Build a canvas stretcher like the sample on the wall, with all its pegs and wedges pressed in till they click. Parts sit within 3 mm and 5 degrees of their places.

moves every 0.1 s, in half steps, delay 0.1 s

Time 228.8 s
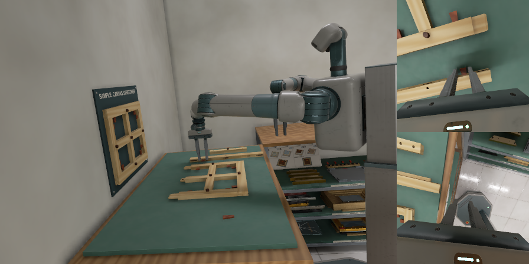C510 R605591645500600500600500497033e660526708 L493611650500600500402500522033e510527567

L502440498
L500466498
L500488498
hold
hold
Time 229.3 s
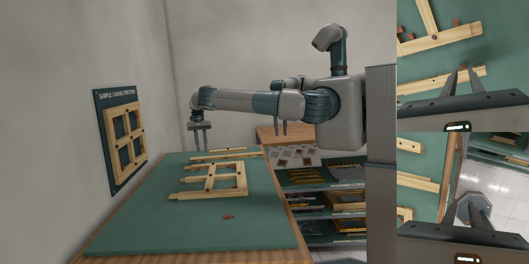C510 R605591645500600500600500497033e660526708 L493602650500600500402500522033e510523567

hold
B500500503
B500500512
B500500525
B500500538
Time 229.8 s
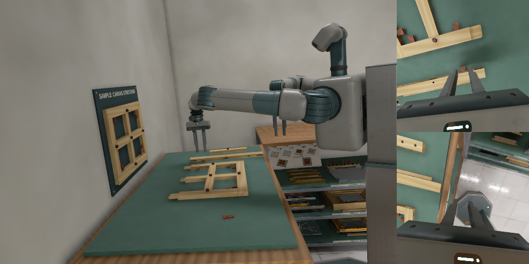C510 R603591644499600500600501499033e657526708 L491602646500600500402500519033e510523565

B501500550
B501500560
B500501567
B500501572
B501500575
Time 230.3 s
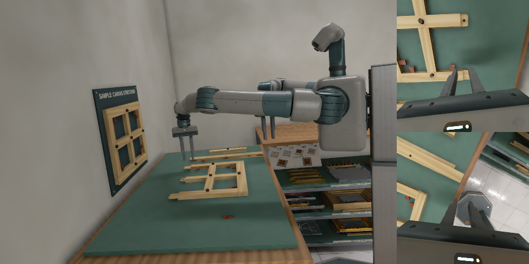C510 R583591630500600500598500520033e626526706 L473602609500600500400500498033e509523536

B501500576
B500500573
B500500568
B501500561
B501501552
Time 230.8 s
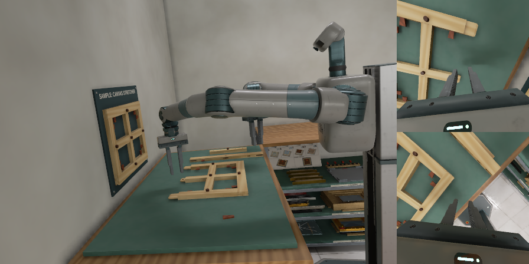C510 R562591605500600500588500548033e577526688 L463602553500600500405500469033e520523490

B500501541
B500500529
B500500516
hold
hold
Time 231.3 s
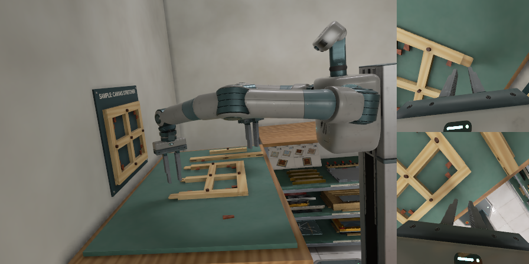C510 R557591596500600500583500556033e564526680 L464602535500600500408500460033e526523478

hold
hold
hold
L526494470500530500500
L549490438500560500500
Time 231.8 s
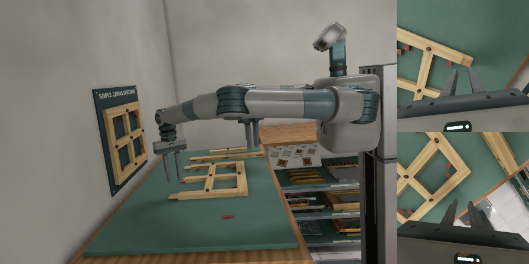C510 R557591596499600500583500556033e564526680 L464602535500600500408500461033e526523478

L576486399500596500500
L594486376500618500500
L605488363500632498500
L606492358500638498500e569500340
L608496358500640498500e577506347
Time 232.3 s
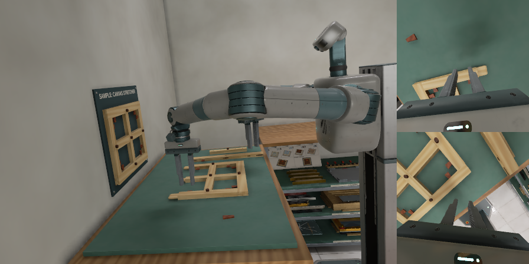C510 R557591596499600500583500556033e565526680 L482600511499600500409499542033e536520445

L608504360500640498500e588512352
L610522360500640498500
L607538362498638498500
L592546382498618498500
L572542407498592498500
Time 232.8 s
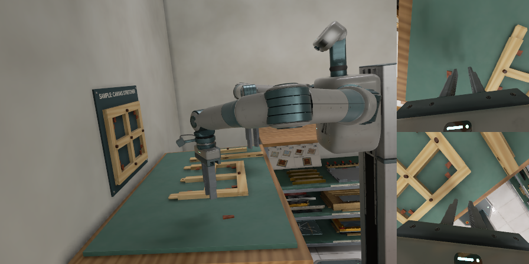C510 R557591596499600500583500556033e565526680 L501604485499600501477499597033e552524420

L545534444498558498500
L524526474
L509518491
L504510500
hold
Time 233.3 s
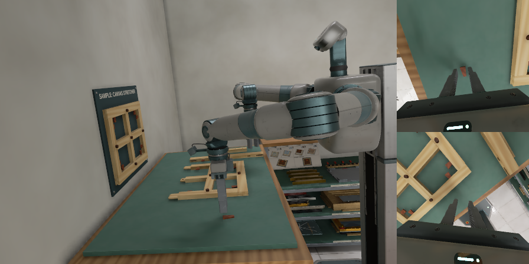C510 R557591596499600500583500556033e565526680 L509610475500600500510500599033e562529409

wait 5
L500498502
hold
hold
L502498502
hold
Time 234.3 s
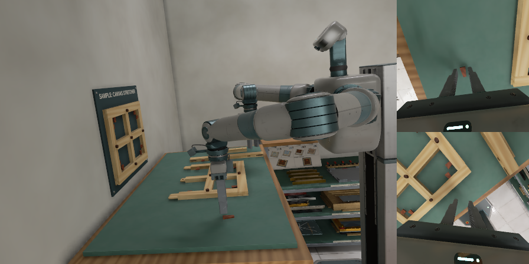C510 R557591596499600500583500556033e564526680 L509611475500600500510500600033e561529410

hold
L502506500500504500500
L502514500500508500500e494502504
L502526500e494504504
L502532502
L502530502500502500500
L502524502
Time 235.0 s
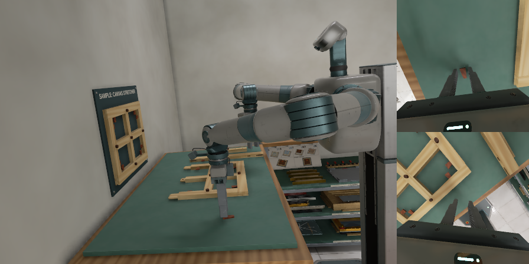C510 R557591596499600500583500556033e565526680 L509615475500600500513500599033e560531410

hold
hold
L502500500
L502500500500500500467
hold
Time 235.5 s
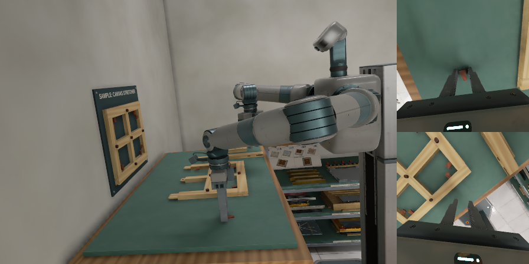C510 R557591596499600500583500556033e565526680 L509618475500600500514500599030e560531410

hold
hold
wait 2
L502470500
L502438500
L502412502
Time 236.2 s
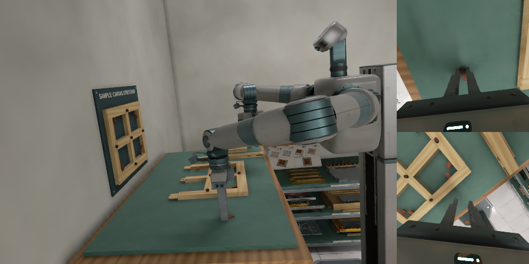C510 R557591596499600500583500556033e565526680 L509617475500600500514500599019e560531410

L502408502
L502432502
hold
hold
hold
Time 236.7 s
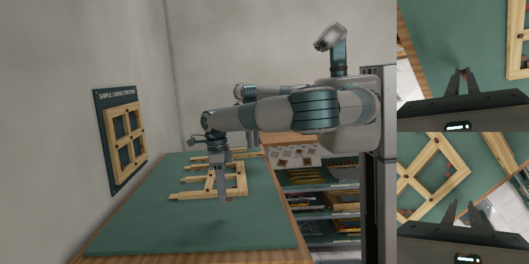C510 R557591596499600500583500556033e565526680 L509602475500600500514500599019e562526409

hold
hold
B500499497
B499496488
B498492475
B498488461
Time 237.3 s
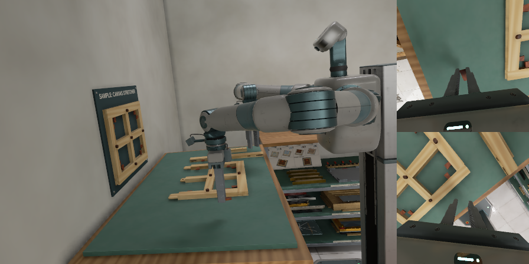C510 R559591599500600501584500554033e570526685 L507602479500600501516499599019e558526414

B497484450
B496480440
B495478433
B495477427
B494477425
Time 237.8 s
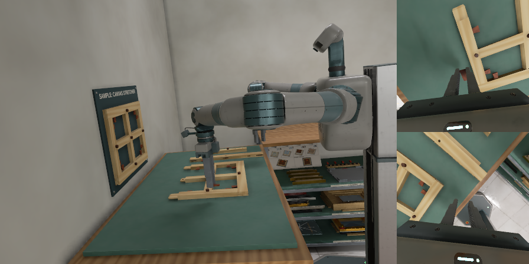C510 R575591628500600500594500535033e608526711 L500602522500600500537500593019e533526451

B494477425
B495477427
B496479432
B496481440
B496484449
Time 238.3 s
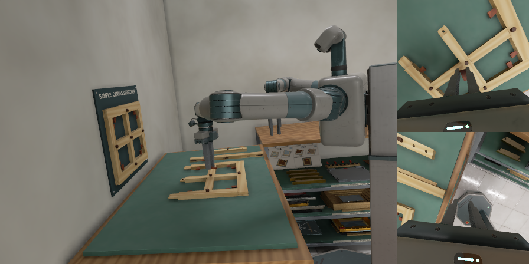C510 R605591658499600500600501508033e656526729 L503602577500600500560500580019e517526497

B497488461
B499492474
B500496487
hold
hold
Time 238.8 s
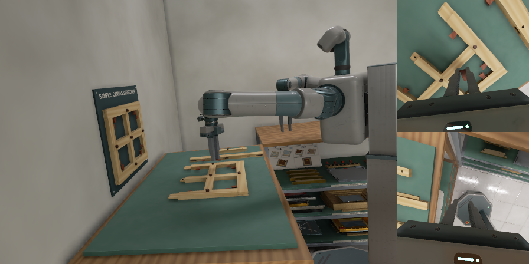C510 R619591668499600500600501498033e673526732 L509602597500600500569500573019e514526513

hold
hold
hold
hold
hold
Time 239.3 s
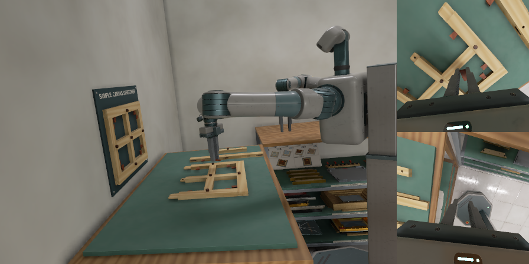C510 R618591667500600500600500498033e673526732 L509602597500600500569500573019e514526512

hold
L526494518500470500500
L552490540500440500500
L575486560500412500500
L586486569500398500500e489478579
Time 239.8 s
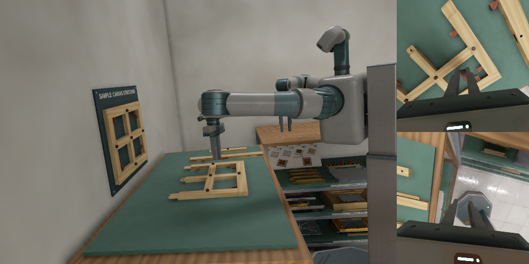C510 R618591667500600501600500498033e673526732 L513601601500600500553500585019e514525515

L591488573500392500500e491472587
L591490573500388500500e494472593
L593494572502388500500e498474597
L593504574502386500500
L593516574502386500500
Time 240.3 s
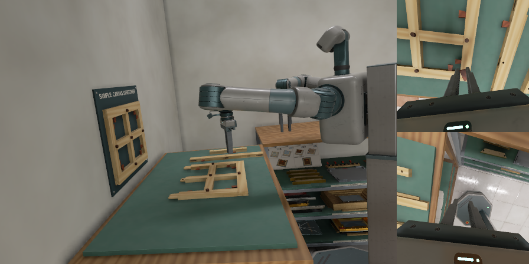C510 R618591668500600500600500498033e673526732 L533600617499600500470500595019e512519536

L593526572502386498500
L591534573502386500500e510502612
L588540571502390500500e514506611
L582538565502400500500e517506605
L569534552502416500500
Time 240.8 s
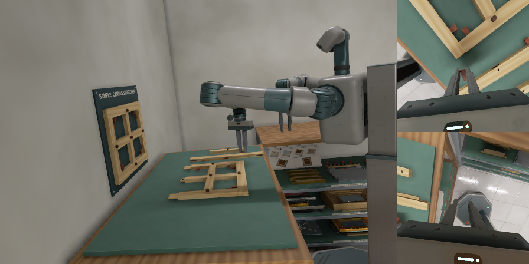C510 R618591668500600500600500498033e673526732 L550606631499600500414500552019e514518555

L545528532502446500500
L521524516502472500500
L506516503
L502510500
L502504498
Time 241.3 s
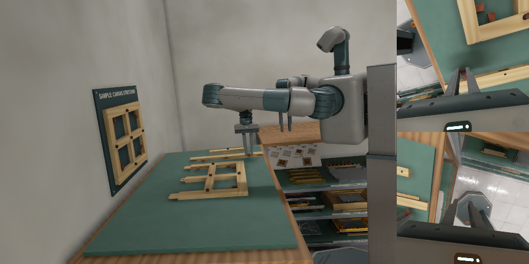C510 R618591668500600500600500498033e673526732 L557612637500600500403500523019e516521567

hold
hold
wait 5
L500512498
L498526500498498498500
L498526502
